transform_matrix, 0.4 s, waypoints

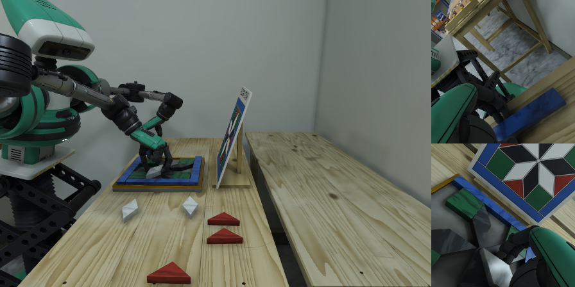R 459 -114 844, -1 0 -100, 100 1 -1, 34, tips 14 22 124, 24 70 125, 7 71 125, -10 43 55, -22 42 51. L 364 240 819, 0 0 -100, 100 1 0, 29, tips 15 -25 125, 24 -69 126, 6 -68 126, -10 -40 66, -21 -39 60. Base. Camera 652 -926 1155, -1 96 -27, 100 1 0
right matrix: -0.010 1.000 -0.007 0.459 1.000 0.010 0.002 -0.114 0.002 -0.007 -1.000 0.844; gripper: 0.034; thumb: 0.014 0.022 0.124; index: 0.024 0.070 0.125; middle: 0.007 0.071 0.125; ring: -0.010 0.043 0.055; little: -0.022 0.042 0.051
left matrix: -0.009 1.000 0.004 0.364 1.000 0.009 0.000 0.240 0.000 0.004 -1.000 0.819; gripper: 0.029; thumb: 0.015 -0.025 0.125; index: 0.024 -0.069 0.126; middle: 0.006 -0.068 0.126; ring: -0.010 -0.040 0.066; little: -0.021 -0.039 0.060
base: 0.000 0.000 0.000

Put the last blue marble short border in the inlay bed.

right matrix: -0.017 1.000 -0.009 0.458 1.000 0.017 0.001 -0.113 0.001 -0.009 -1.000 0.844; gripper: 0.040; thumb: 0.014 0.018 0.124; index: 0.024 0.074 0.125; middle: 0.007 0.074 0.125; ring: -0.010 0.042 0.056; little: -0.022 0.042 0.050
left matrix: -0.014 1.000 -0.003 0.364 1.000 0.014 0.003 0.241 0.003 -0.003 -1.000 0.820; gripper: 0.007; thumb: 0.015 -0.035 0.123; index: 0.023 -0.062 0.125; middle: 0.006 -0.063 0.124; ring: -0.010 -0.040 0.064; little: -0.021 -0.039 0.058
